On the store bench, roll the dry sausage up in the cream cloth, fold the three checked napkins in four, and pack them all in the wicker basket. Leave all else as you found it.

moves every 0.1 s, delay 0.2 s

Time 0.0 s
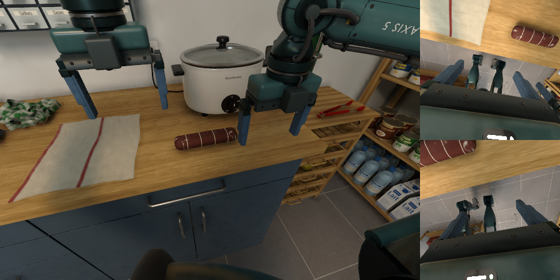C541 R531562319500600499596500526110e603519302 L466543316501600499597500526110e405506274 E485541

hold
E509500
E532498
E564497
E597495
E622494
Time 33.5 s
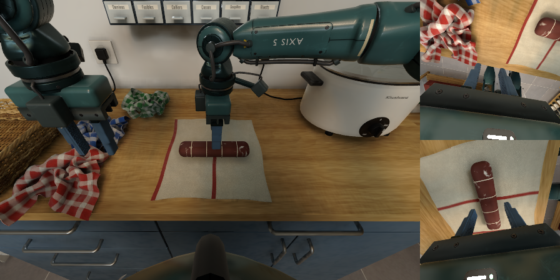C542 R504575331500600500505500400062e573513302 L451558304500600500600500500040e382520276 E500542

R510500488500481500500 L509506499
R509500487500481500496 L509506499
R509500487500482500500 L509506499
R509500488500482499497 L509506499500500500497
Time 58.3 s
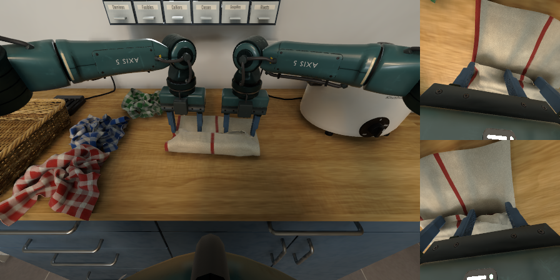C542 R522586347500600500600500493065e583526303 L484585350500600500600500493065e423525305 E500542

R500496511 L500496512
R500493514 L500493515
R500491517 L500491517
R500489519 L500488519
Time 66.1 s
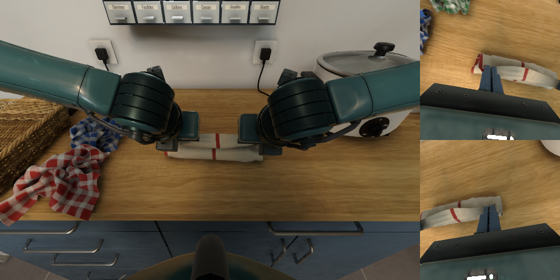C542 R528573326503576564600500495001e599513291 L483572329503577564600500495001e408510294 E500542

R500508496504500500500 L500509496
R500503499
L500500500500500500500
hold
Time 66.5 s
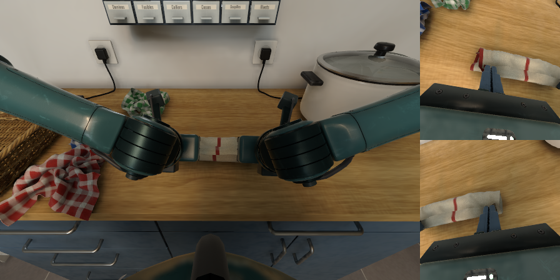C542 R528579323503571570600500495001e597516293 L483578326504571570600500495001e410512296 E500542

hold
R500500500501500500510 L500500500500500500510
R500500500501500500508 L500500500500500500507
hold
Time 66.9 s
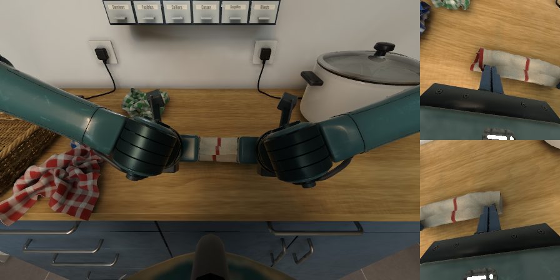C542 R528579323503571571600500495006e597517293 L483578326504571570600500495003e410512296 E500542

hold
R500500500499500500507 L500500500500500500509
hold
hold
hold
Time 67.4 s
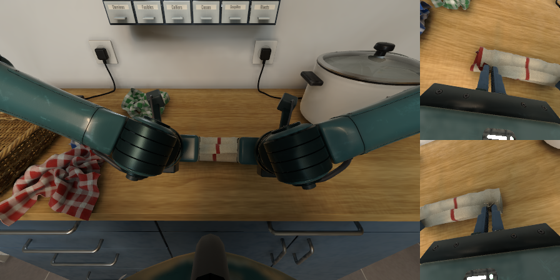C542 R528579323503571571600500495012e597517293 L483578326504571570600500495010e410512296 E500542

R500500500501500500508 L500499500500500500508
R500499499e498497500 L500499499
R500498498e498495499 L500498498
R500496496 L500496496
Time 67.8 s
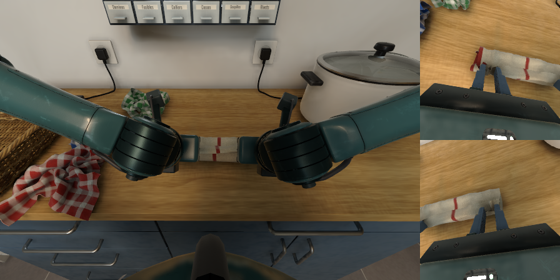C542 R528579323503570571600500495024e597516293 L483578326504571570600500495024e410512296 E500542

R500495494 L500494495
R500494494 L500494495
R499493497498501500506 L500494497499500500506
R499495501492501500500 L500496500493500501500
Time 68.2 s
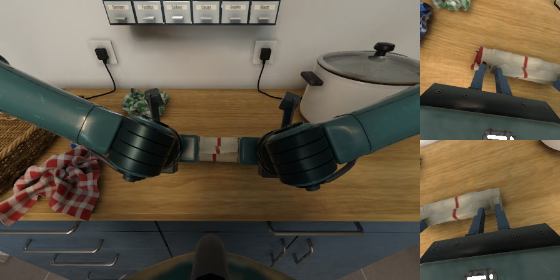C542 R528577321503570571600500495024e597514293 L483576324504571570600500495024e410511296 E500542

R498497503486500500511 L501498503487500501511
R497498506484500501500 L502498506484500501500
R496499508483500501507 L502499508483500500506
R496500509482499501500 L502499509482500500500
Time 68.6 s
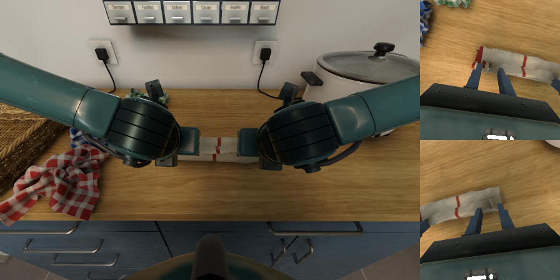C542 R527575321504580560600500495038e598513291 L483574324503580561600501495038e408510294 E500542

R495499509483499501507 L502499509483500501507
R496498508483500501500 L502499509483500501500
R496498508483500501506 L501498508483500501507
R496498509483500501500 L501498508483500501500
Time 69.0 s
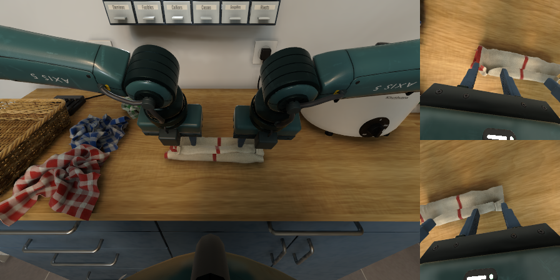C542 R525575325502593537600500495052e597514292 L484574328502593537600500495051e409512295 E500542

R496498508483500501507 L502498509484500501507
R496497508483500501500 L502498509483499501500
R496497507484500501500e486502508 L501497508484500501500e515503507
R498498505491500501500 L500498505491500500500
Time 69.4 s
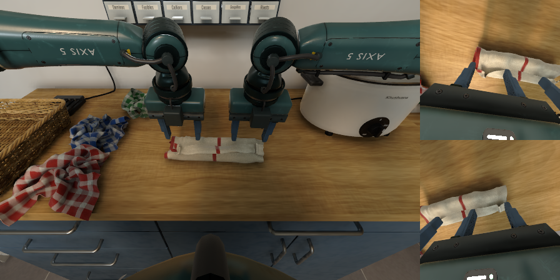C542 R524573329501599512600500495065e592517296 L485573332500599512600500495065e414515299 E500542

R499499502497500500500 L500499501497500500500
R500500499
hold
R500502501501500500495 L500501501501500500495
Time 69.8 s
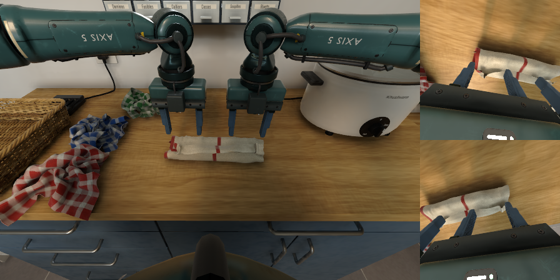C542 R523572331500600500600500495065e590517298 L485572333500600499600500495065e417515300 E500542

R500507502 L501506502
R500512503500500500493 L501512503500500500491
R500514503 L502515502
R500512502 L502513500
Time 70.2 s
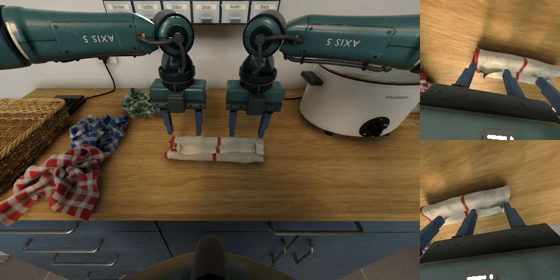C542 R523574331500600500600500495060e590517298 L485573333500600500600500495060e417515300 E500542

R500508498 L501508497
R500505495 L501505495
R500503493 L500502493
R500501492 L500501491
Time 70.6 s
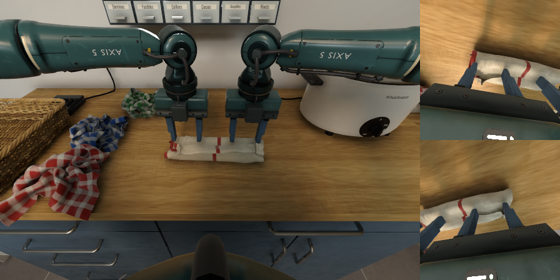C542 R523579331500600500600500495054e590520298 L486579333500600500600500495054e417518301 E500542

R500500491 L500500491
R500499491 L500500490
R500500490 L500500490
R500500490 L500500490
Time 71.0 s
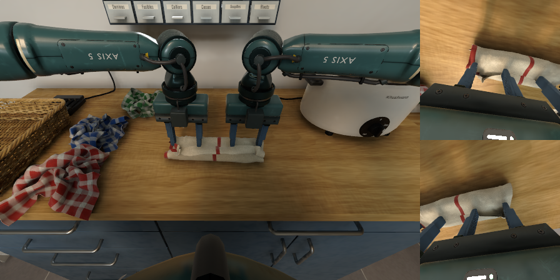C542 R523580328500600500600500495054e591520298 L486579330500600500600500495054e416518301 E500542

R500500490 L500500490
R500500490 L501500490
R500501490 L501501490
R500502491 L500501491
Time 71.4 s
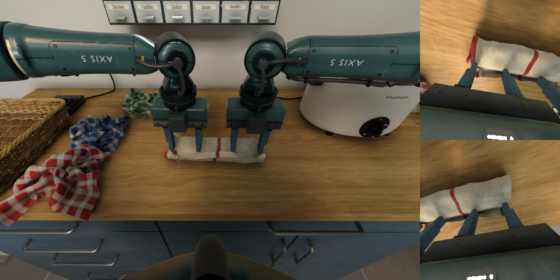C542 R523580324500600500600500495054e593519297 L486579326500600500600500495054e414517300 E500542

R500503493 L500502493
R500504494 L500504494
R500505496 L500506496
R500506497 L500506497
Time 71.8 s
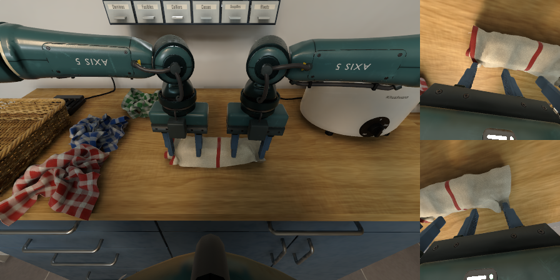C542 R523580319500600500600500495054e594520296 L486580321500600500600500495054e413517300 E500542

R500507499 L500507498
R500508500 L500508500
R500509500 L500509500
R500509500 L500509500
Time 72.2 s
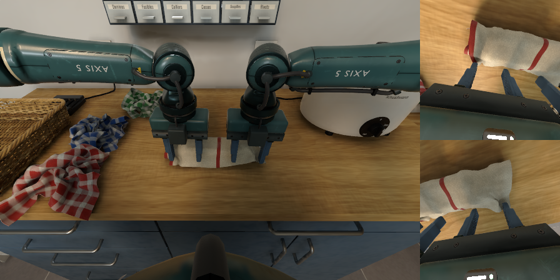C542 R523583318500600500600500495054e594521297 L486583320500600500600500495054e413519300 E500542

R500509501e499500501 L500509500e501501501
R500509501 L500509501
L500505501
hold
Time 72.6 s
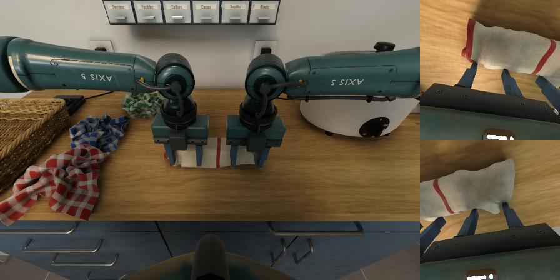C542 R523587318500600500600500495054e594522297 L486586320500600500600500495054e414520300 E500542

hold
R501499496 L499499495
R501498492 L498498491
R500495491 L496495490
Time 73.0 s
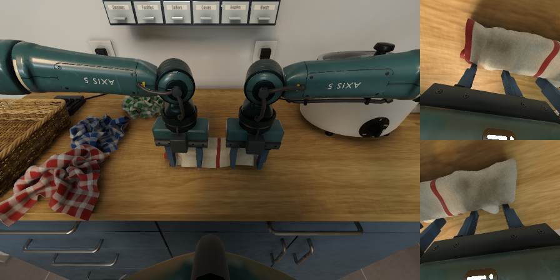C542 R523588318500600500600500495054e594522297 L486588320500600500600500495054e413520300 E500542

R499492492 L492492490
R498485494 L485487490
R498479496 L479482490
R497476499 L475479490
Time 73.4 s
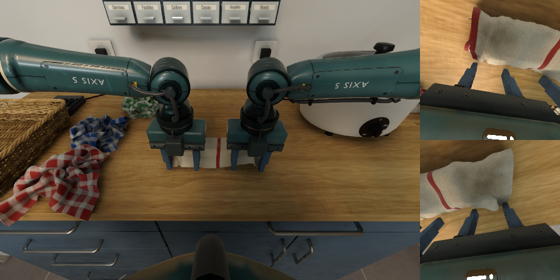C542 R523586315500600500600500495054e595520296 L483585316500600500600500495054e409518298 E500542

R496478501500501500504 L475480491
R496484503500508500500 L479483493
R494490505500515500507 L483488495499499500497
R493495507500518500500 L487491497
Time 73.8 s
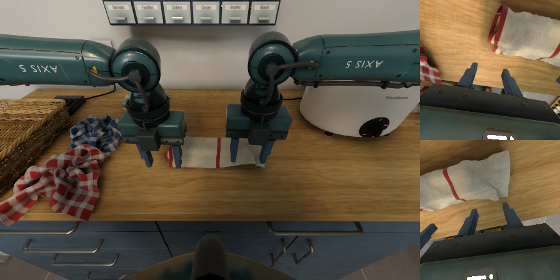C542 R522577314500600500600500495054e594517295 L474577313500600501600500495054e401516292 E500542

R493499507499519500503e491494502 L489493497e492496491
R493500507499519500500 L490494498500499500500
R493499508500519500503 L490494498500499500496
R492500508501519500500 L490494498
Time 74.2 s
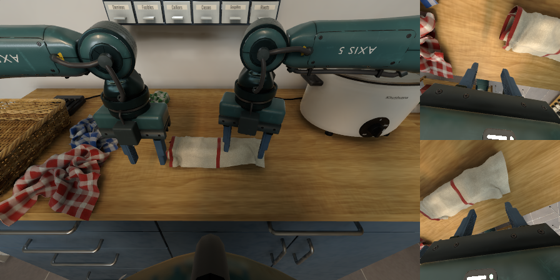C542 R518574317500600500594500466064e590514296 L467572311500600500600500496051e394515286 E500542

R492500508500519500503 L490494498
R492500507500518500500 L490494498500499500500
R493500507500518500504 L490494498500499500497
R493500507500518501500 L490494498
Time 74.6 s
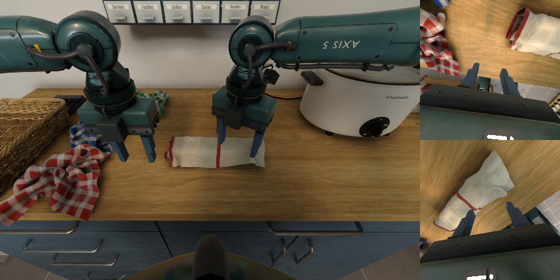C542 R515574321500600500582500443070e586513298 L463570310500600500600500496047e391515284 E500542

R493500507500518501503 L490494497
R493500507500519500500 L490494497500499500500
R492499508500519500503e489493501 L490494498500499500496
R492499508500518500500 L490494498
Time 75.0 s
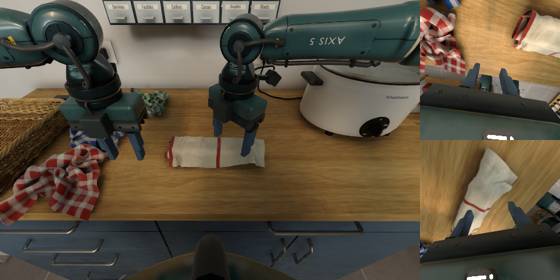C542 R512574324500600500561500421077e582512299 L458567309500600500600500497044e387515279 E500542

R492499507500518500503 L489494498500499501500
R493500507500518500500 L490494498
R493500507500519500503 L490494498500499500496
R493500507500519500500 L490494498
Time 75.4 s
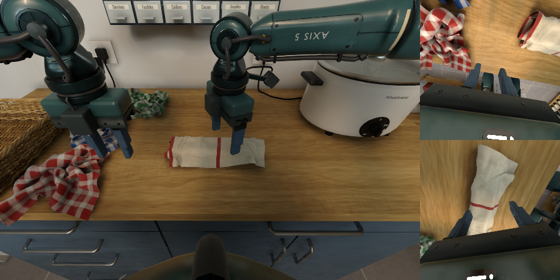C542 R509573327500600500539500408083e578510300 L454564308500600500600500499040e385516277 E500542

R492499507500518500504 L490494498
R492499508500518500500 L490494498
R493500507501517500500 L490494498
R496500504501511500500 L494497499500499500500
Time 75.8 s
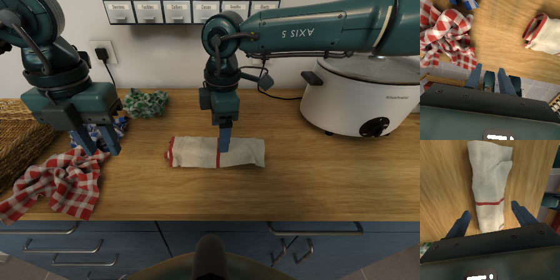C542 R506573330500600499511499401090e574509300 L450562307500600500600500500036e382516273 E500542

Le499497497
L500500500
hold
R500501500
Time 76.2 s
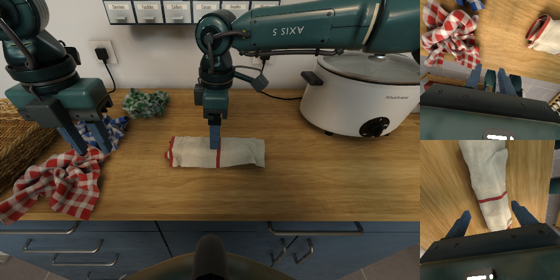C542 R504573332500600500495500400090e571509301 L447560307500600500600500500036e380516271 E500542

R500506498
R500511496
R500513495
R499513496
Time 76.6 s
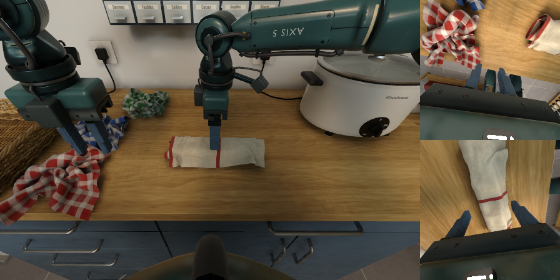C542 R504575331500600500495500400090e571510301 L447560307500600500600500500036e380516271 E500542

R499513497
R500514499
R500514500
R500513500
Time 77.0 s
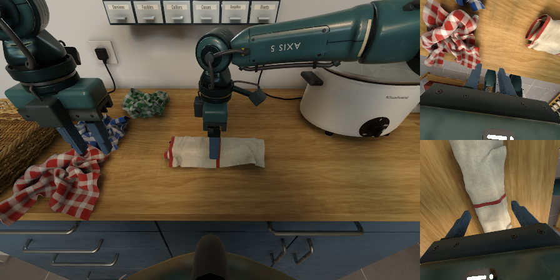C542 R503580330500600500495500400090e572511302 L447560307500600500600500500036e380516271 E500542

R500513500
R500513500e498504502
R500508500e500500500
hold
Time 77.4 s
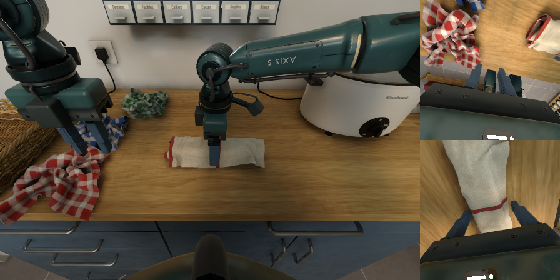C542 R504586330500600500495500400090e571514303 L447560307500600500600500500036e380516271 E500542

R500500500
hold
R500500500500500500497
R500500499
R500500498500500500497
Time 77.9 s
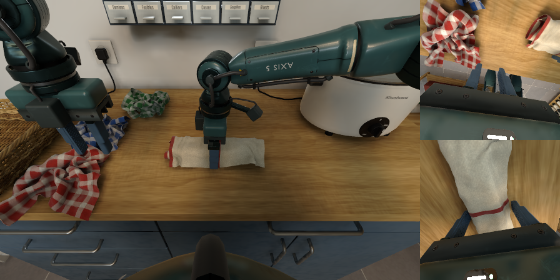C542 R504588330500600500495500400090e571514303 L447560307500600500600500500036e380516271 E500542

hold
R500499500500500500497
hold
R500500500500500500497
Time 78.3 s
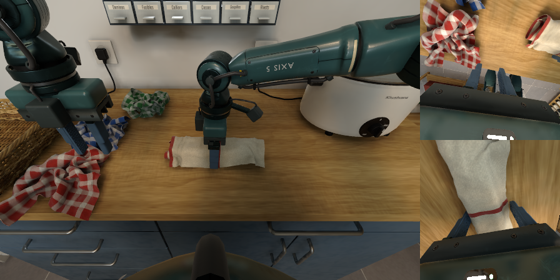C542 R504588329500600500495500400084e571514303 L447560307500600500600500500036e380516271 E500542

hold
R500500500500500500497
hold
R500500500500500500497
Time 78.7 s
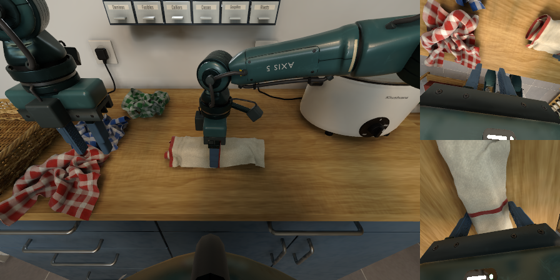C542 R504588329500600500495500400078e571514303 L447560307500600500600500500036e380516271 E500542

hold
R500500500500500500497
hold
R500500500500500500497
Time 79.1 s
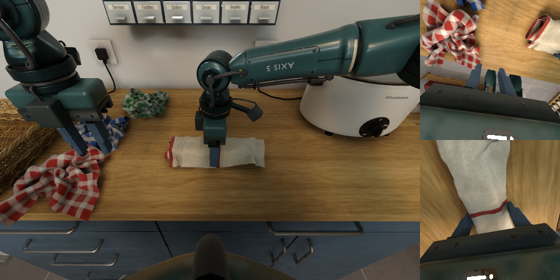C542 R504588329500600500495500400069e571514303 L447560307500600500600500500036e380516271 E500542

hold
R500500500500500500497
hold
R500500500500500500497
